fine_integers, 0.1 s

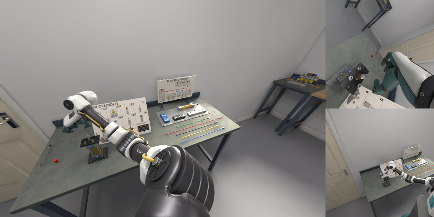R 595 -386 1104, 18 -18 -97, 69 72 0, 32, tips 16 14 111, 16 77 109, 7 44 74, -10 41 66, -21 40 59. Base. Head -74 35. Camera 17 -90 1564, 22 -79 -57, -96 -27 0
59502,-38617,110357,10829,26921,-1453,3184,1598,1379,11067,1611,7734,10915,654,4393,7419,-958,4069,6616,-2110,3953,5947,0,0,0,-13001,6077

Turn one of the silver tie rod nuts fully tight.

58186,-37280,109536,11723,25269,-2488,1833,1698,2479,10667,1711,6734,10815,652,4402,7402,-960,4073,6632,-2086,3955,5899,9,0,1,-12986,6083
